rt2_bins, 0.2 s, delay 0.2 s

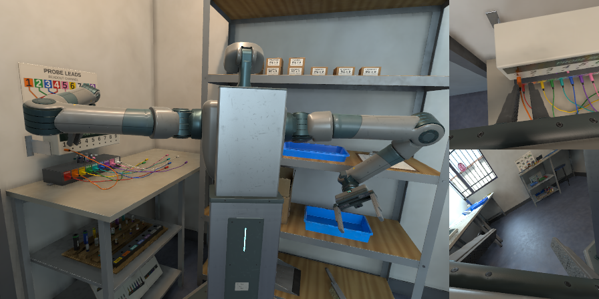R -119 -427 819, -89 31 -33, 45 66 -60, 128. L 263 761 1009, 20 43 -88, 91 -41 0, 22. Base. Camera -889 128 1235, 98 -7 -20, -6 -100 4

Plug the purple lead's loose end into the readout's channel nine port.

0 128 128 128 128 128 128 0 153 100 124 128 129 111 212 128 128 128
